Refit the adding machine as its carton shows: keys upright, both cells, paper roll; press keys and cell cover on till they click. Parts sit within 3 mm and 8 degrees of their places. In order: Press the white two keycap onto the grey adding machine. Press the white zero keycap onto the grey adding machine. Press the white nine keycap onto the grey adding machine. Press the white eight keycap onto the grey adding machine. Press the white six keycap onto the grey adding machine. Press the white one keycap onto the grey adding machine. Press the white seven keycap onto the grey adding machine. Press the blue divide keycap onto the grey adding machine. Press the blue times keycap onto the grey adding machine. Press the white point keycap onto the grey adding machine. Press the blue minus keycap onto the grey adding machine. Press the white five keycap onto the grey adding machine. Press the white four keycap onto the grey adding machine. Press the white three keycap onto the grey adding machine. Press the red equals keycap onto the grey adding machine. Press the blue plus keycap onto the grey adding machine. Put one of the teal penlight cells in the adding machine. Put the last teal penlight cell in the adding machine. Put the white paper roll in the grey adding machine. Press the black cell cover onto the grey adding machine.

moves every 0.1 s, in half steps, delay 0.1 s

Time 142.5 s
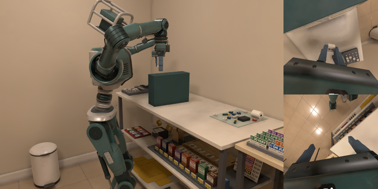C514 R523542561500600500506500600110e475500504 L530565769501600500401501510022e460535758

B479511515
B489505508
hold
hold
hold
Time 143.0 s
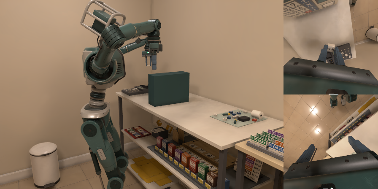C514 R517542570500600500501500600110e471500511 L513565779501600500400501505022e444536765

hold
hold
hold
hold
L483514518501492502500
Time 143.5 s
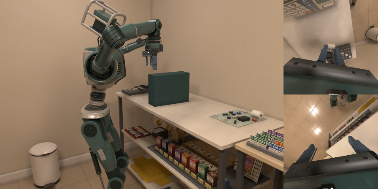C514 R517542570499600500501500600110e471500511 L513565779500600500400500505022e444536765

L462530541503486501500
L441546561504482502500
L428558574507482503500
L423564581507482503500
L423564581507482503500
